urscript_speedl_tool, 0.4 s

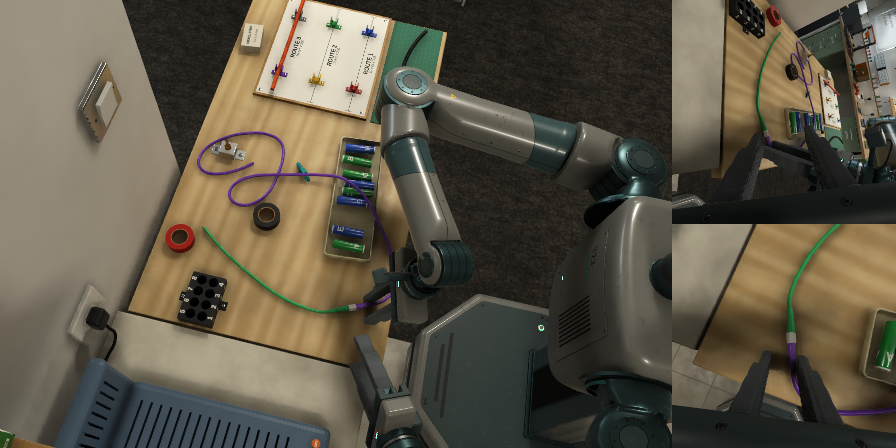R 144 1094 337, -34 94 0, 0 0 100, 34. L 108 978 219, -25 47 85, 4 -87 49, 54. Camera 1111, 6 90 43, 100 -7 0

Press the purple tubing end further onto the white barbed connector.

speedl(in_tool([0.005, 0.005, -0.012, 0.00, 0.00, 0.00]), a=5) # right
rq_move(161) # right
speedl(in_tool([0.000, 0.000, 0.000, 0.00, 0.00, 0.00]), a=5) # left
rq_move(147) # left
